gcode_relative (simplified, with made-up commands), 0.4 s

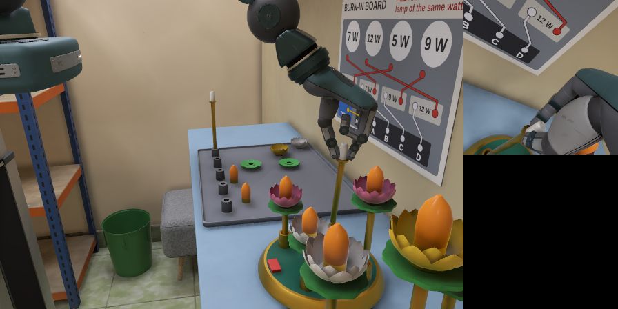R 621 -237 988, 0 0 -100, 91 -41 0, 1, tips 16 34 124, 16 56 126, 7 45 62. Base. Camera 371 -736 1193, 12 92 -36, 99 -15 -3

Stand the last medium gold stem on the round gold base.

G91 G1 X2.2 Y-0.1 Z-8.3 A0.0 B0.0 C0.0 S0.0
